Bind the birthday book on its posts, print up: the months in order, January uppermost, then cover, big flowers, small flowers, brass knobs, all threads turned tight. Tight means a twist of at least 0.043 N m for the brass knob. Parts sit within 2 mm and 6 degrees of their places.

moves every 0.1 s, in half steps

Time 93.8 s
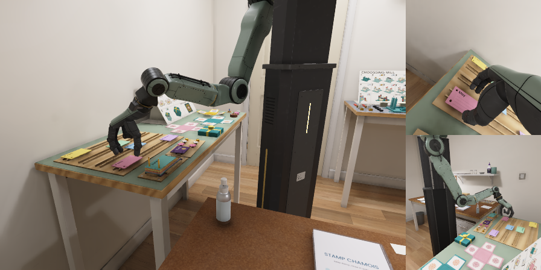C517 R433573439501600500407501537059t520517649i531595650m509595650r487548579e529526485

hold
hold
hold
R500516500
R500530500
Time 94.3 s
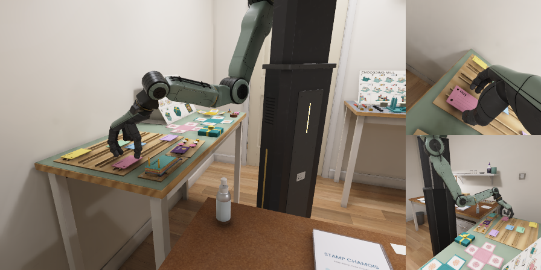C517 R433575439501600500407501537059t520517649i531595650m509595650r487548579e529527485

R501530502
R500524500
R500514500
hold
hold
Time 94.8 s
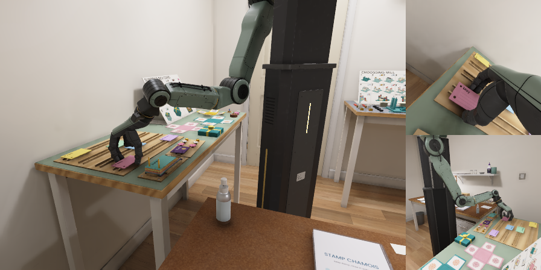C517 R433580439500600500407500537059t520517649i531595650m509595650r487548579e530527485

Rt500504500i500496500m500497500
Rt500505500i500495500m500495500
hold
Rt500505500i500495500m500495500
Rt500499500i500495500m500501500
Ri500494500
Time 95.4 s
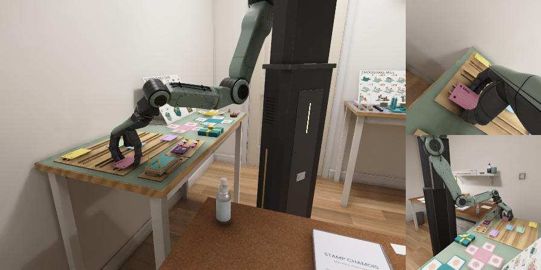C517 R433579439500600500407500537054t520518649i531591650m509591650r487548579e530527485

Rt500504500i499498500m500498500
Rt501510499i499497499m499495499r500500498
R503506501t501513498i499496499m499494499r500500496
hold
R501496502i500494499r500500496
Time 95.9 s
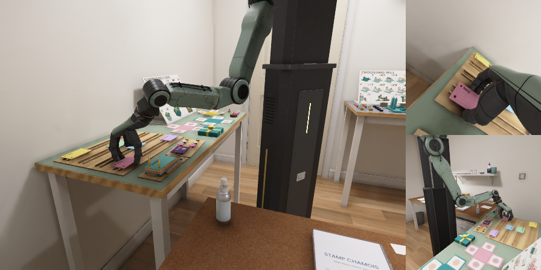C517 R433579439500600500407500537051t520520648i531591650m508591650r487548576e530527485

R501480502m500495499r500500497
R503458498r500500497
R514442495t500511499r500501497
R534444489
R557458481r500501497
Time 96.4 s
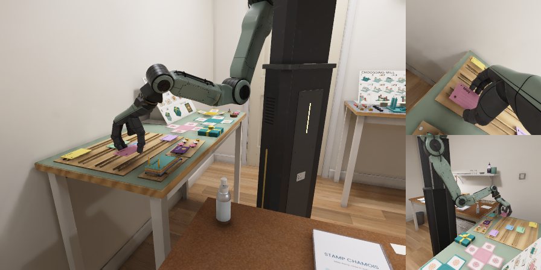C517 R438567437500600500407500537051t519520649i531590650m508591650r487549571e531527485

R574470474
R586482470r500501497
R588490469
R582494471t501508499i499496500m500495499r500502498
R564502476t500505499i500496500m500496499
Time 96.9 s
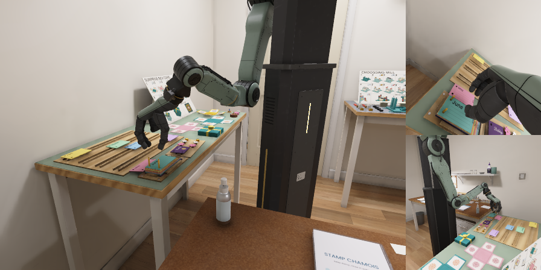C517 R460563430500600500407500537034t520531647i530584649m508584648r487551567e541530486

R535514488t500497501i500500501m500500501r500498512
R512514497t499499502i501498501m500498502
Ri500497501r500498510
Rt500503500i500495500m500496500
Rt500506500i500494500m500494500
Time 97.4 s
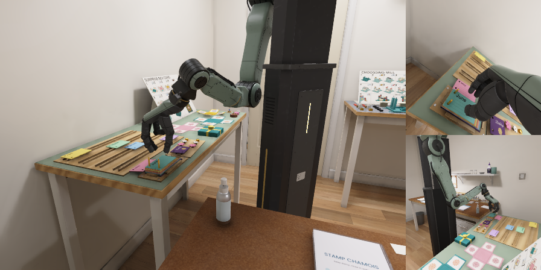C517 R463565429501600500407501537029t519532649i531580650m508581650r487549579e543531487

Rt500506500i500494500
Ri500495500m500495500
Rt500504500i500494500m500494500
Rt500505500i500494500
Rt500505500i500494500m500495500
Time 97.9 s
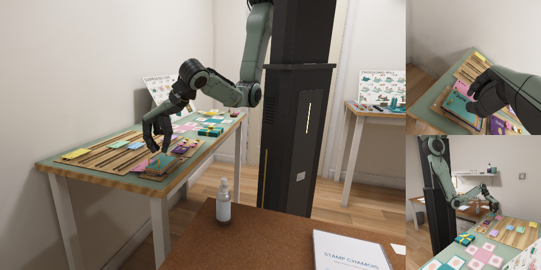C517 R463565429501600500407501537013t520540649i531570650m508572650r487549579e543531487

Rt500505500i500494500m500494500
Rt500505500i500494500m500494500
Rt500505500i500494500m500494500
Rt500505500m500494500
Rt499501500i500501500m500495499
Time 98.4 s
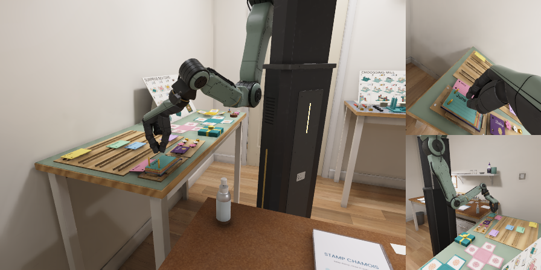C517 R463565429501600500407501537000t520547649i531563651m508563650r487549579e543531487

Rt499486503i500520504m499490490
Rt500467503i497541503m498484468
Rt501456501i493547500m499489450
Rt502462498i493537496m501499454
Rt501472496i494525495
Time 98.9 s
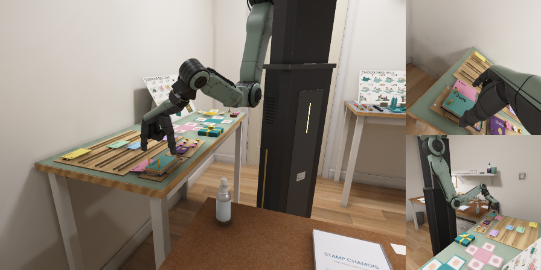C517 R463565429501600500407501537056t520505652i525612652m507548600r487549579e543531487

Rt499482496i494513496
Rt499490497m500502497
Rm500501498
R496500501500492500500t500504501i499496501
R487500502500472500500
